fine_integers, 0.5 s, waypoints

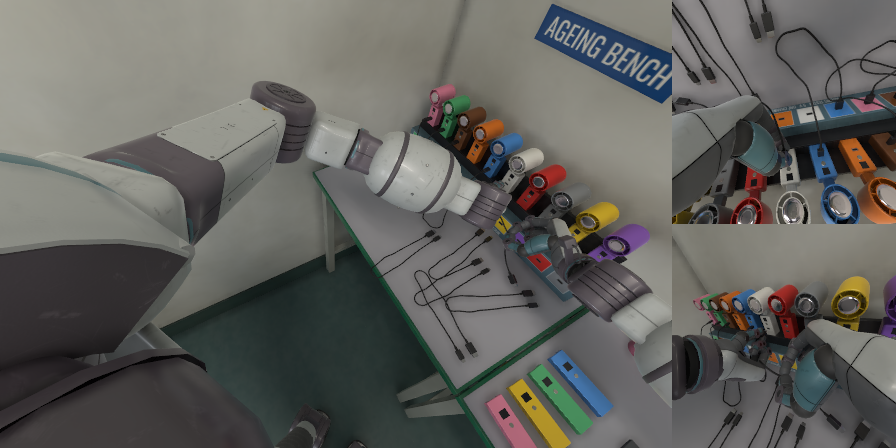R 678 -113 122, 18 68 -71, 97 -25 0, 0, tips 24 43 133, 30 59 133, 9 56 79. L 801 -44 132, 99 -16 -7, 9 15 98, 0, tips 21 -47 153, 25 -69 155, 9 -56 78. Base. Camera 108 39 743, 48 31 -82, 54 -84 0
67755,-11298,12219,-20035,-15599,-8289,0,2421,4320,13284,3006,5923,13320,863,5610,7887,80122,-4367,13176,12231,12255,9448,0,2123,-4701,15287,2453,-6856,15478,875,-5562,7838,0,0,0

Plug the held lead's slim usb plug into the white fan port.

67758,-11303,12213,-20035,-15599,-8288,0,2507,5171,12842,3032,5385,12976,865,5620,7888,80122,-4368,13164,12231,12257,9450,0,2310,-6204,14785,2720,-5257,14884,875,-5561,7824,4,-3,-1
